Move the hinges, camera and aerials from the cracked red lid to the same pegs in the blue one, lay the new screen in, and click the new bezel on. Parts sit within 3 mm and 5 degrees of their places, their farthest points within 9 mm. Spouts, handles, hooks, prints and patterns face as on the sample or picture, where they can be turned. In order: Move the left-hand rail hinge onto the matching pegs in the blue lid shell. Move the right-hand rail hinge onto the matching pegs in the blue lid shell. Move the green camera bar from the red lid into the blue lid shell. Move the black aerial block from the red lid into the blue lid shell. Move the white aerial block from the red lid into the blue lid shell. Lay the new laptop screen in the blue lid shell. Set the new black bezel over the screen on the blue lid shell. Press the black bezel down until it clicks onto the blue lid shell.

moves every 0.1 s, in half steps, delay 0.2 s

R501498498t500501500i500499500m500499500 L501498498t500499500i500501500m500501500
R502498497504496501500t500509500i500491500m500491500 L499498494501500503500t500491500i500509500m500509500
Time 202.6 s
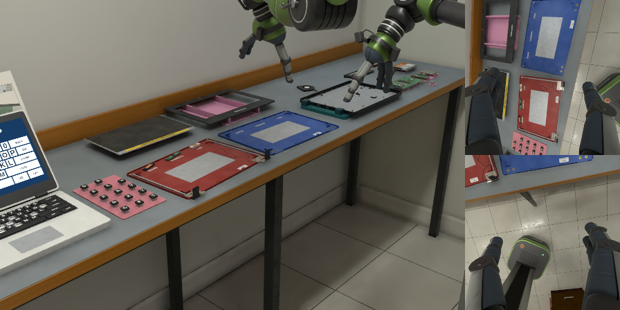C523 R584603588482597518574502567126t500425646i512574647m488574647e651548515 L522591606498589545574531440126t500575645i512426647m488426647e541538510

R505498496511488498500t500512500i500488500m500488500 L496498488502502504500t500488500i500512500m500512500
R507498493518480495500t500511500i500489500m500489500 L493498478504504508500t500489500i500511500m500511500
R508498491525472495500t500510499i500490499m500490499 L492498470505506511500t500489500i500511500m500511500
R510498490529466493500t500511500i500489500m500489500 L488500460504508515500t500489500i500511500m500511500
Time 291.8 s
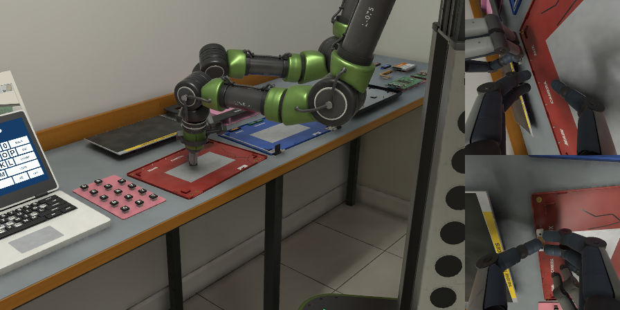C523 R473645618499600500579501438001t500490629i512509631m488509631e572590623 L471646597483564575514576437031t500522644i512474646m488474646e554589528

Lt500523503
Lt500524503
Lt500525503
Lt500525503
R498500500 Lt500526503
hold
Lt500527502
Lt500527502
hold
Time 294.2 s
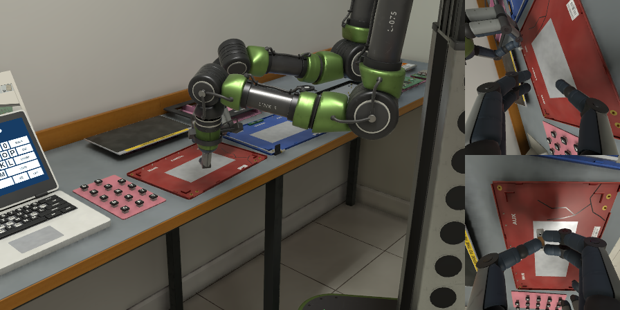C523 R488639600498600501584502446001t500490629i512508631m488509631e584592623 L482634565483564575514577437037t500528645i512474646m488474646e575592517

R559500434500490500500 L547488378
R551502442500492500500 L543490387
R542500452500494500500 L537490404
R531500466500494500500 L527492430
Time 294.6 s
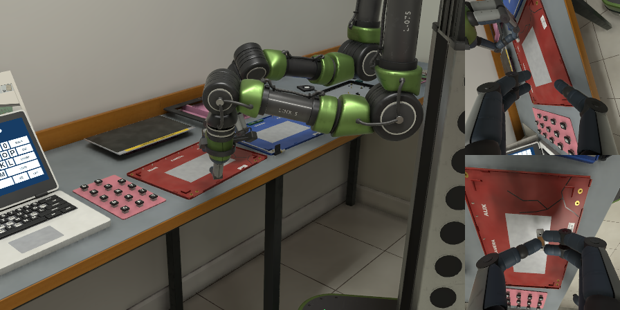C523 R497639589498600501587503451001t500490629i512508631m488509631e588592624 L489632545483564575514577438036t500528645i512474646m488474646e583592517

R519500480 L516496459
R511500490 L509498480
hold
hold
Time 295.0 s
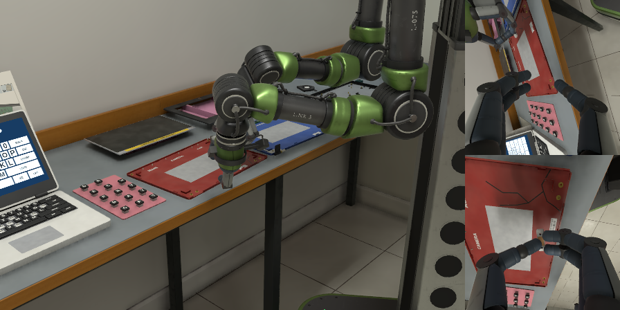C523 R502639584497600502589503454001t500490629i512508631m488509631e589592624 L493631534483564575514577438036t500528645i512474646m488474646e585592518

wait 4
R504500501
hold
hold
B500497498
R501498502 B499489492
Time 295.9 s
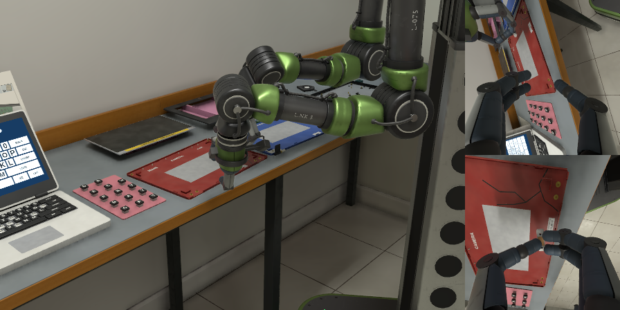C523 R502640584498600501589503454001t500490629i512508631m488509631e589592625 L494631533483564575514577437036t500528645i512474646m488474646e585592518

B499476484
B498464476
B497453469
B496445463
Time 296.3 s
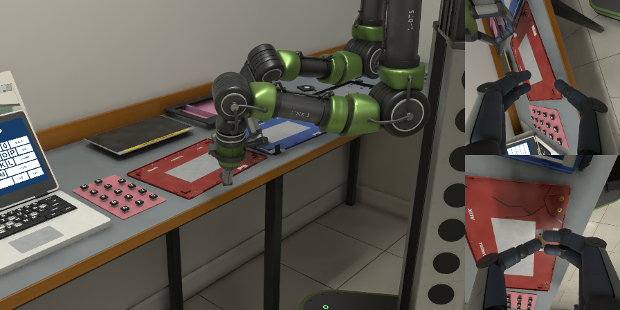C523 R505639596498600502587503450001t500490629i512508631m488509631e594592634 L494631546486564576512577437036t500528645i512474646m488474646e584592528

B496440459
B495437457
B495436456
B495438457
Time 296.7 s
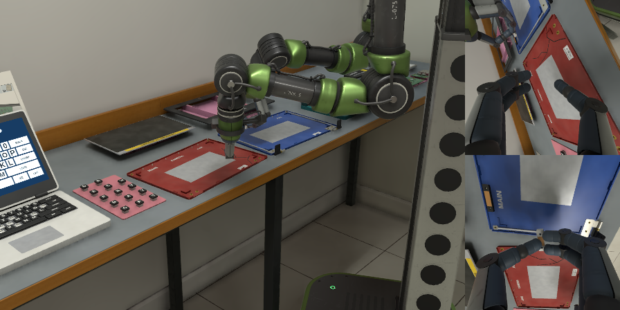C523 R515640634498600502580503440001t500490629i512508631m488509631e608592660 L498631586496564576504577436036t500528645i512474646m488474646e585592556

B495442460
B496448464
B497457470
B498468478
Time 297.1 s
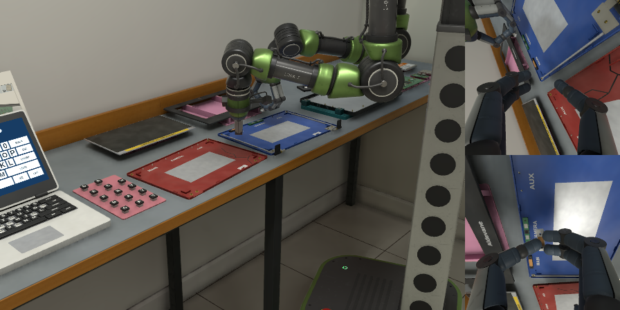C523 R530639670498600502572503431001t500490629i512508631m488509631e625592684 L507631624505565576496576436036t500528645i512474646m488474646e590592583

B499480486
hold
hold
hold
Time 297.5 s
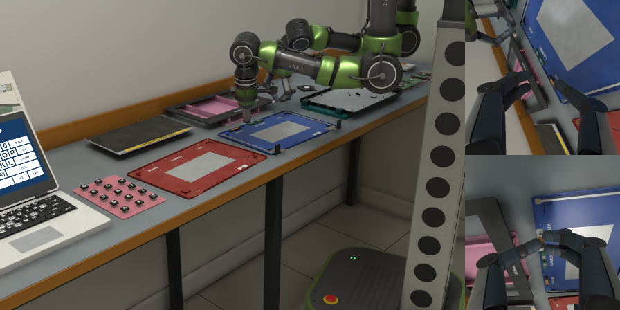C523 R536639683498600502569503427001t500490629i512508631m488509631e632592692 L512630638508565576493576436036t500528645i512474646m488474646e592592593

hold
hold
hold
hold
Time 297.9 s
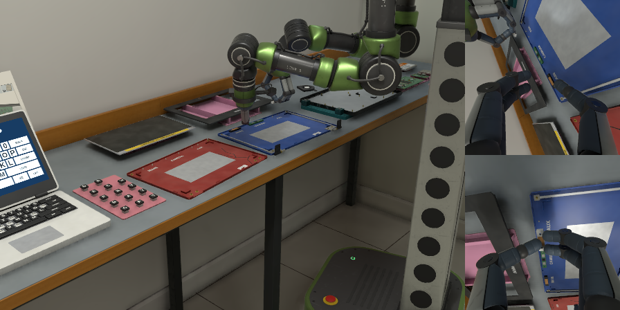C523 R535639681498600502569503428001t500490629i512508631m488509631e631592692 L511631636508564576493577436036t500528645i512474646m488474646e592592593

hold
hold
R500516500498500500500
R498532504
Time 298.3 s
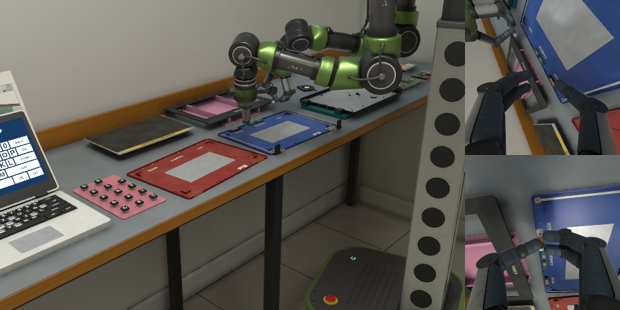C523 R536639682498600502569503428001t500490629i512508631m488509631e632592692 L511631637508564576493577436036t500528645i512474646m488474646e592592593

R499546506496500500500
R497546506
R498536504496502502500
hold
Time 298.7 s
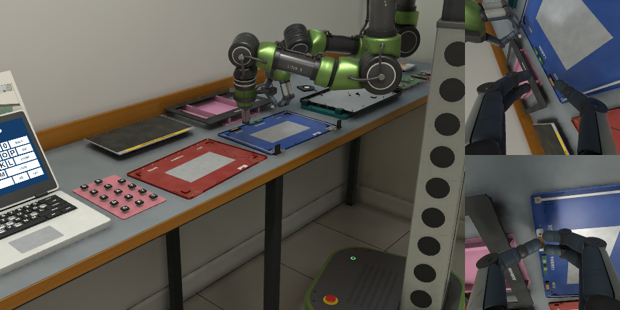C523 R535645682498600501569502428001t500490629i512508631m488509631e632592692 L511631637508564576493577436036t500528645i512474646m488474646e592592593

R502510500
hold
hold
hold
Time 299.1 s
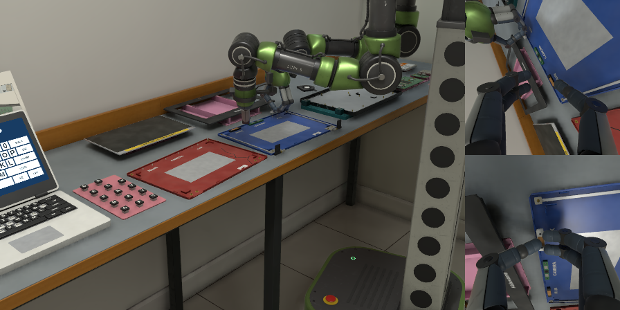C523 R535648683497600500568501427001t500490629i512508631m488509631e632592692 L511631637508564576493577436036t500528645i512474646m488474646e592592593

R500504498502498500500
R500508496
R498512496502498500500
R500514498
R500514500
